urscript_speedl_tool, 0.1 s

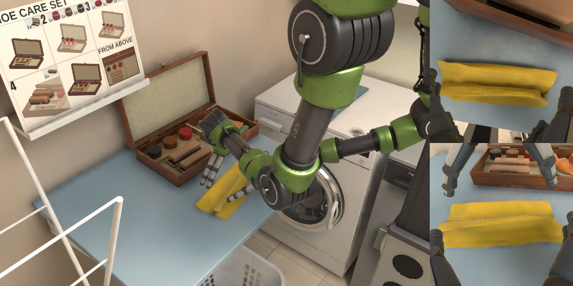R 84 879 1011, -69 56 46, 52 -5 85, 126, tips 0 -102 127, 12 102 129, -12 102 129. L 19 873 1055, -8 100 4, 53 1 85, 126, tips 0 103 127, 12 -101 129, -12 -101 129. Base. Camera 1815, 0 59 81, 100 1 0

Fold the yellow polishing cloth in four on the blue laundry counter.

speedl(in_tool([-0.016, -0.002, 0.009, 0.00, 0.00, 0.00]), a=5) # right
rq_move(0) # right
set_thumb([0.000, 0.000, 0.000]) # right
set_index([0.000, 0.000, 0.000]) # right
set_middle([0.000, 0.000, 0.000]) # right
speedl(in_tool([-0.015, -0.006, 0.021, -0.02, -0.09, 0.00]), a=5) # left
rq_move(0) # left
set_thumb([0.000, 0.000, 0.000]) # left
set_index([0.000, 0.000, 0.000]) # left
set_middle([0.000, 0.000, 0.000]) # left
set_base([0.000, 0.000, 0.00])
